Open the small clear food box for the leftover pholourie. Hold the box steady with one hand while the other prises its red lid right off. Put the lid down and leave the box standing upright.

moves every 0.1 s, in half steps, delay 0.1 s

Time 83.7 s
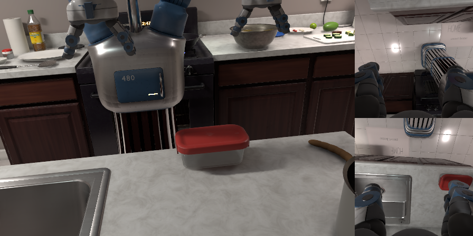C525 R452530416500600500599500510115t500428616i515570617m485570617e421453483 L556533468500600500401500489115t500572616i515429617m485429617e531436528

hold
R500504500 L500504500
R500516500e500516500 L500516500e500516500
R498532501e500532500 L500532500e501534502
R499546503e500542500 L499544503e500544500
R501548502e499544498 L501550502e501544497
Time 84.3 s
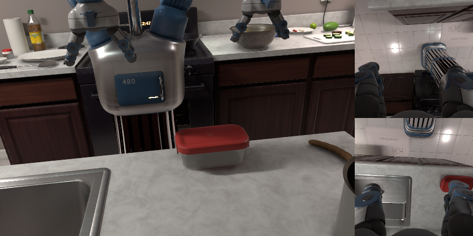C525 R452536416500600500599500510115t500428616i515570617m485570617e421457482 L556538468500600500401500489115t500572616i515429617m485429617e532439527

R500546500e501544497 L500548500e500544496
R500542500e500542500 L500540500e500542500
R500540500e500540500 L498538501e499540503
R498538501e500540500 L499538503e498540501
R498538501e500540500 L501540502e500540500
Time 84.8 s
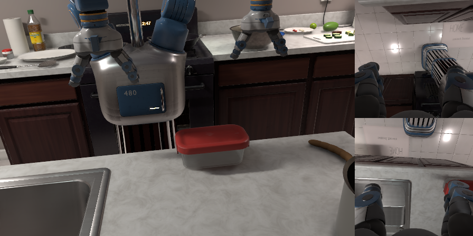C525 R452548416500600500599500510115t500428616i515570617m485570617e421468482 L556551468500600500401500489115t500572616i515429617m485429617e532451527

R501538502e500540500 L500538500e500540500
R501530502e499538503 L500530500e499538505
R500514500e499524503 L498514501e500524507
hold
hold
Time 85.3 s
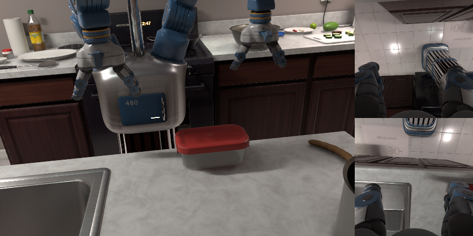C525 R452555415500600500599500510115t500428616i515570617m485570617e421478483 L556558468500600500401500489115t500572616i515429617m485429617e531461528

L501502502
hold
Rt500501500i500498500m500498500 L500500500
R503504498502504496500t500504501i500497501m500497501 L493500492500506500500
R509508495508512493500t500510504i500492503m500492503 L486502481498512501500
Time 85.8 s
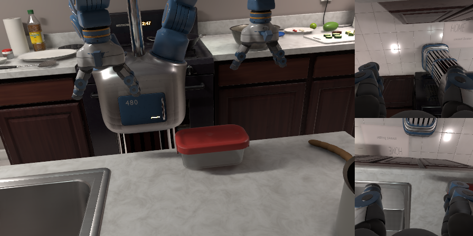C525 R452555415500600500599500510115t500429616i515569618m485569618e421478483 L556558468500600500401500490115t500572616i515429617m485429617e532461528

R515512486514518489500t500502500i500498500m500498500 L477502467498520501500
R519516481517524485500t500506503i500495502m500495502 L471502457497526499500
R521518480517526482500t500496498i500503498m500503498 L466504453496528500500
R521518480517526482500t500502500i500499500m500499500 L466504453496528500500
R522518482517528482500t500512502i500491502m500491502 L466504453497530502500
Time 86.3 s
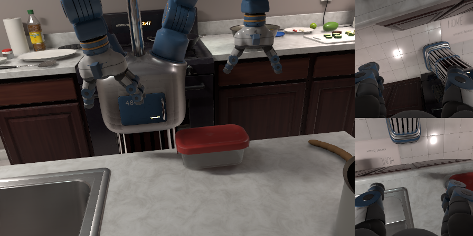C525 R457559411514598513599487489109t500434618i515565619m485565619e421487476 L549559458499600498401499511115t500572616i515429617m485429617e531462522

R524520481519528481500t500523504i500482504m500482504 L468502451497530502500
R524520481520528483500t500496498i500502499m500502499 L468502451496528500500
R521520480520528483500i500507497m500507497 L465504451496528500500
R520518483517526482500 L466504453496530500500
R521518485517526482500 L466502453496530500500
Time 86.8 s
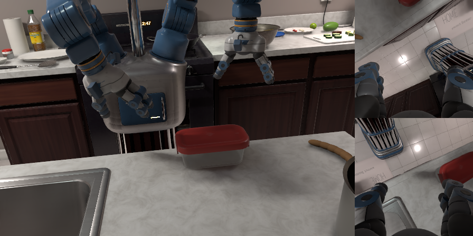C525 R463565406534591524589477461102t500437618i515562619m485562619e422505467 L540560444497600495408499538115t500572616i515429617m485429617e529466514

R522518489519528481500 L466502453497530499500
R520520495519528481500 L466502453498530501500
R518520496517528482500 L466502453497528502500
R518520496518528484500 L468502451496528500500
R520516495519526481500 L466504453496530500500
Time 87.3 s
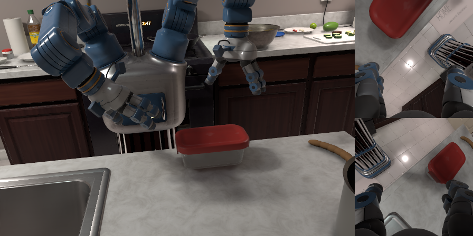C525 R469570403557578527569473433111t500432616i515566617m485566617e420519463 L530561430495600493424500565115t500572616i515429617m485429617e527473503

R521516492519526481500 L466504453496530500500
R520518490517528482500 L466504453497530502500
R519518489517528482500 L468502451497530502500
R518518487517528482500 L468502451496528500500
R517522485520528483500 L466504453496528500500
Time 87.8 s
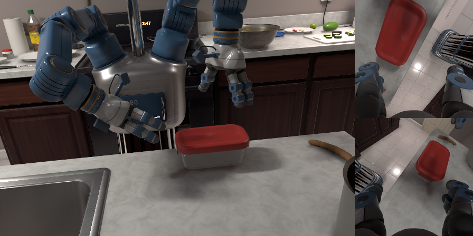C525 R474575401574564523547476415111t500432616i515566617m485566617e417525463 L522562417492599492443502582115t500572616i515429617m485429617e525480495

R516522483520526483500 L466504453496530500500
R515524482517526482500 L469504453496530500500
R515522486517528482500 L475510459496528500500
R512522493517528482500 L482518467497528502500
R511522498517528482500 L490526476497530502500
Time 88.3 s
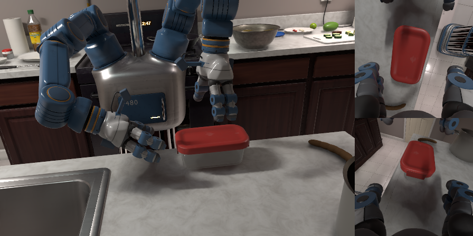C525 R478581396587547512520487403112t500432616i515566617m485566617e414532462 L514564405489599491467505594115t500572616i515429617m485429617e520490486

R510520501518526484500 L497532480497528499500
R510516501515522486500 L501530486497524499500
R508514502512518488500 L502524492497518499500
R504508502508510493500 L502512496498510501500
L500504500498504501500
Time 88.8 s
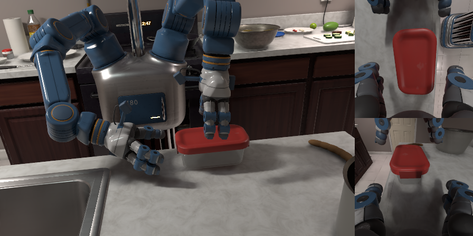C525 R481586396594534499499500400112t500432616i515566617m485566617e407532462 L513572401487599492489506599115t500572616i515429617m485429617e520500481

hold
hold
hold
hold
hold
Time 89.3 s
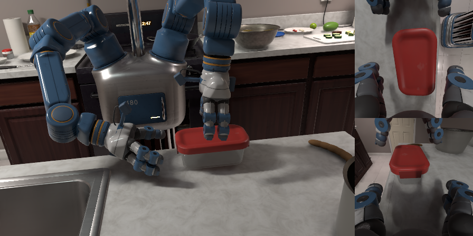C525 R481586396594534499498500400112t500432616i515566617m485566617e406532462 L513572401487599492490507599115t500572616i515429617m485429617e520501481

L500496500
hold
hold
L499500503
hold
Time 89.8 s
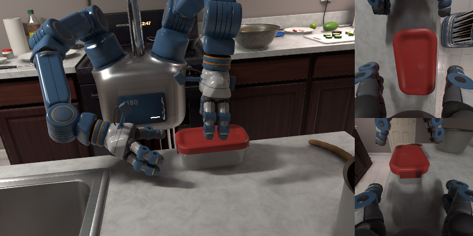C525 R481586396594534499498500400112t500432616i515566617m485566617e406532462 L513571400487599492490507599115t500572616i515429617m485429617e520501481

R507500503t500504500i500496500m500496500 L501504502
R521506504i500495500m500495500 L499518503
R536512506 L499530503
R546514507t500502500i500499500m500499500 L498536501
R546512507t500507501i500494501m500494501 L498534501t500497500i500505500m500505500
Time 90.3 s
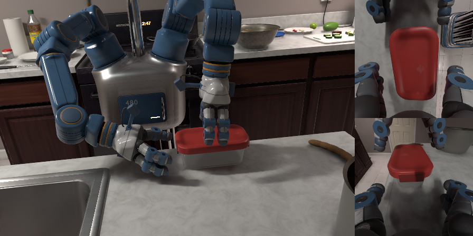C525 R486588397594534499499500400103t500436616i515562618m485562618e409534462 L513576401487599492490507599115t500572616i515429617m485429617e520502480

R543510509t500502500i500499500m500499500 L499530503t500490500i500510500m500510500
R537506508t500507501i500494501m500494501 L501520502t500488500i500512500m500512500
R535504507t500498499i500501499m500501499 Lt500489499i500511499m500511499
R531502505t500502500i500498500m500498500 L500502500t500490499i500511499m500511499
R526500505t500498499i500501499m500501499 Lt500494500i500507500m500511500
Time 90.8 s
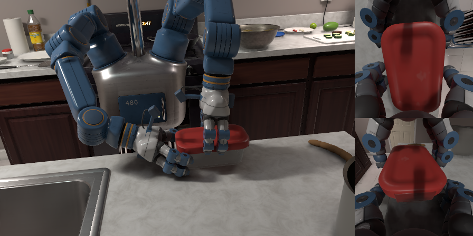C525 R497591399594534499498500400095t500441617i515558618m485558618e416537462 L513582401487599492490507599096t500560616i515442617m485442617e521504479

R520500506t500504499i500495499m500495499 Lt500494502i500504501m500504501
R509500504t500509499i500490499m500490499 Lt500484502i500510502m500510502
Rt500511500i500488500m500488500 Lt500474501i500518501m500517501
Rt500511500i500501500m500487500 Li500519501m500519501
Rt500512500m500487501 Lt500475499i500521500m500521500
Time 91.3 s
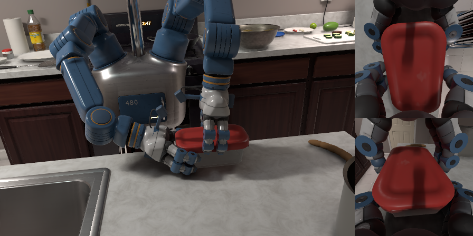C525 R500591399594534499498500400080t500448616i515552617m485549617e419538463 L513582401487599492490507599092t500558616i516443618m485443618e521505479

Rt500499500i500503500m500488500
Rt500506500i500489501m500495500
Rt500515498i500481500m500488498
Rt500524495i500478498m500483496
Ri501481498m500482496
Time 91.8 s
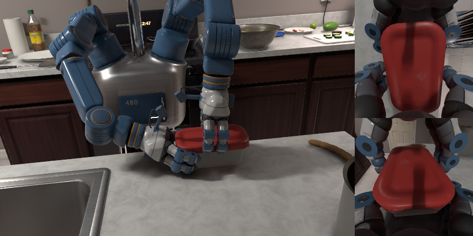C525 R500591399594534498498500400074t500451616i515551617m485545618e419538463 L513582401487599492490507599091t500557616i516443618m485443618e521505479

Rt500524494i501481498m500480496
R501500502 L501496502
L501492502499500505500
R501502502i501483499 L501488502500500512500
R499506503 L501482502499500514500
